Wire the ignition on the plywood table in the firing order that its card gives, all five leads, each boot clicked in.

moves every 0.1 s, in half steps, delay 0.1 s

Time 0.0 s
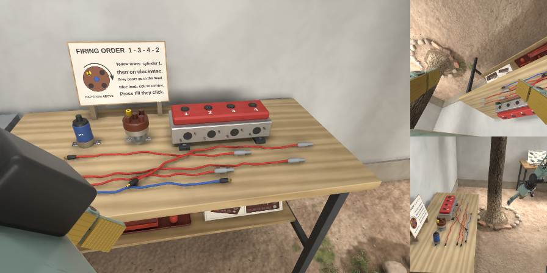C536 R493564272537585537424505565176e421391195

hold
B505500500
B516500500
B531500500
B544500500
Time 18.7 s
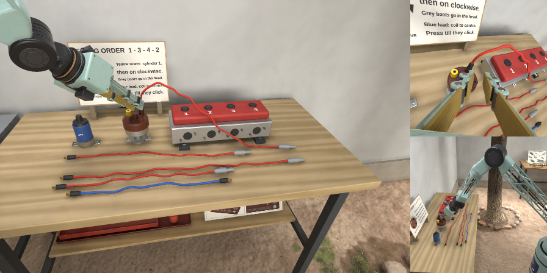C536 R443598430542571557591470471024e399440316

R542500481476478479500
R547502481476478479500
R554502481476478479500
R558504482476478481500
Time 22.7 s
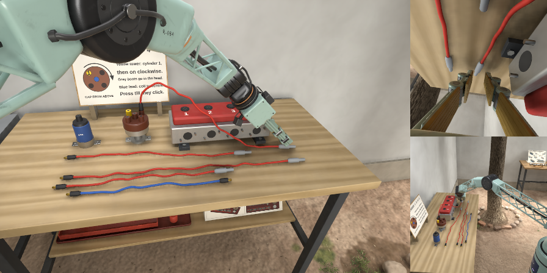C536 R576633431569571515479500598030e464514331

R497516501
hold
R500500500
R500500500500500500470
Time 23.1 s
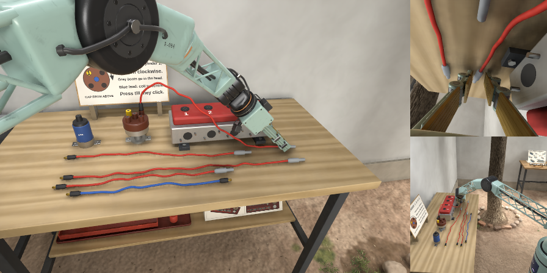C536 R575635431569570515479500598030e464516331

hold
hold
hold
R500500500
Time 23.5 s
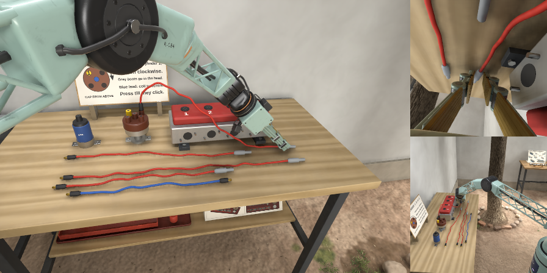C536 R575635431569570515479500598016e464516331

hold
hold
hold
R500478500
R500456500502500501500
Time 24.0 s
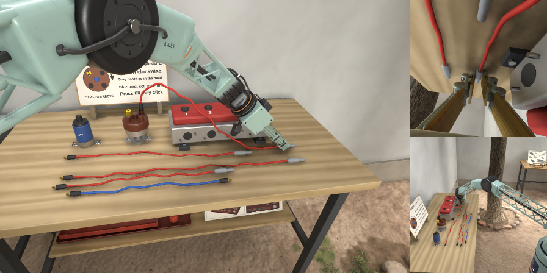C536 R575634431570570515479500598016e464515331

R492448497507508507500
R486456495514516515500
R482462495520520521500
R477462494522520525500
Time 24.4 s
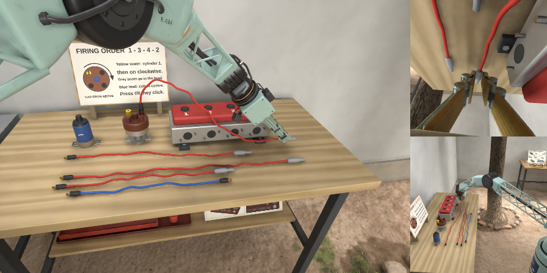C536 R573624431566574516488489599016e464505329

R475462495521522526500
R471460497521522526500
R467460499521522529500
R465462498521520529500
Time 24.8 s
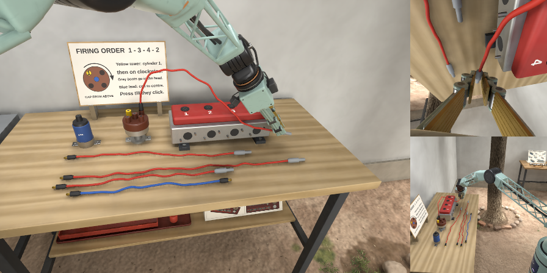C536 R567616430555581519507472596016e464494325

R463460501521518529500
R461460505521520529500
R459460503520520531500
R459462506520518531500
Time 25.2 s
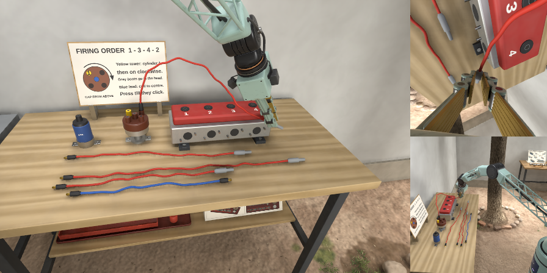C536 R558608431543587525527461588016e464484320

R460462509520518531500
R460464512520518531500
R459468513519518532500
R460470516521518534500
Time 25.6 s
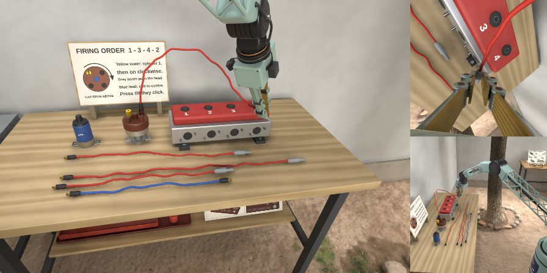C536 R550600433529590533548457577016e465477316

R462470517520518531500
R463474518520518531500
R463476518519518532500
R465478520519518532500
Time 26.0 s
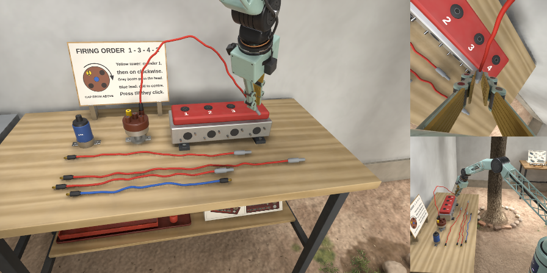C536 R541594437514589543569460561016e466473313

R468478522519518532500
R471482521519518532500
R473488522519518532500
R473490522519518532500
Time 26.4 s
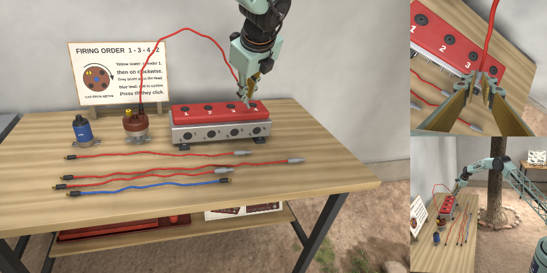C536 R535590441503586551583469547016e468472310

R475492522519520532500
R481494521517520531500
R485496519517518531500
R486500520517518531500
